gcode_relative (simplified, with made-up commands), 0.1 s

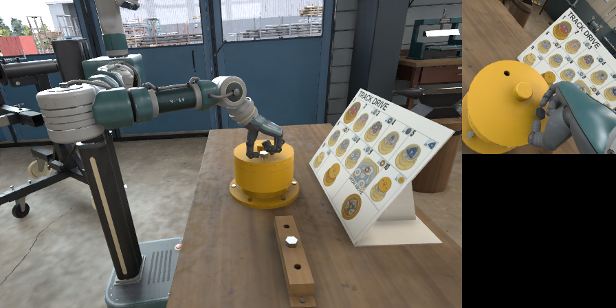R 471 -378 133, -1 0 -100, 98 21 -1, 16, tips 17 25 107, 17 69 108, 7 43 74, -10 40 66, -21 39 60. Base. Camera 305 -1056 453, 10 91 -40, 99 -13 -6

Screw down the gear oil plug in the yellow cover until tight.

G91 G1 X0.5 Y0.7 Z0.5 A0.2 B-0.2 C9.1 S10.7
M100 (thumb) 0.0 2.0 0.0
M100 (index) 0.0 -2.4 0.0
